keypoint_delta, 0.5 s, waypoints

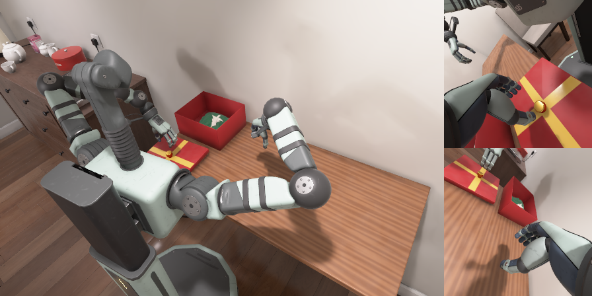R 59 672 756, -1 100 0, -40 0 92, 52, tips 13 7 104, 18 72 105, 3 72 105, -11 72 102. L -322 756 886, 0 100 1, -82 -1 57, 52, tips 13 -7 104, 18 -72 105, 3 -72 105, -11 -73 102. Base. Camera 863, -8 67 73, 99 11 0

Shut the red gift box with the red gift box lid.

R499500500498501505502501497t500500500i500499500m500500500r500500500 L496523500508500494490500506t500497500i500504500m500503500r500504500 B500500500
